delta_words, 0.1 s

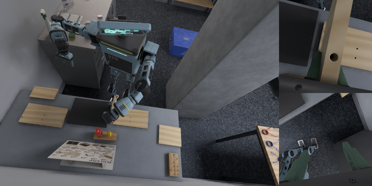R -478 982 783, -3 100 -8, -94 0 33, 70. L -61 1086 377, 5 91 41, 100 -1 -9, 18. Base. Camera 2058, 13 87 48, 99 -15 0

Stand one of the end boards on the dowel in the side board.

R right 0 L left 5 down 6 away 7 tipaway 1 tipleft 1 close 18
